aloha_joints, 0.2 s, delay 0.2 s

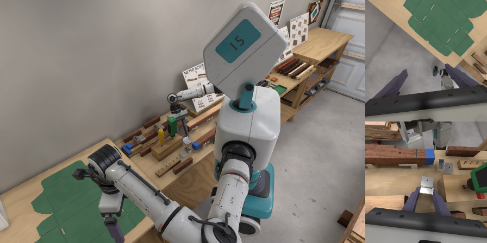R joints 52 49 -66 80 -86 92 64, 392 -264 23, -39 31 -87, 62 78 0, 43. L joints 4 109 14 105 114 -101 38, 346 455 358, 0 0 -100, 33 -94 0, 128. Torso joints 357. Base. Camera 63 718 1020, 25 -72 -64, -95 -32 -1
[0.066, 1.911, 0.240, 1.829, 1.982, -1.765, 0.669, 1.00, 0.899, 0.857, -1.160, 1.389, -1.495, 1.605, 1.115, 0.33, 0.357, 0.000, 0.000, 0.000]

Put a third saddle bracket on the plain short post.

[0.068, 1.910, 0.240, 1.829, 1.982, -1.766, 0.668, 1.00, 0.940, 0.883, -1.143, 1.442, -1.471, 1.658, 1.142, 0.25, 0.357, 0.000, 0.000, 0.000]
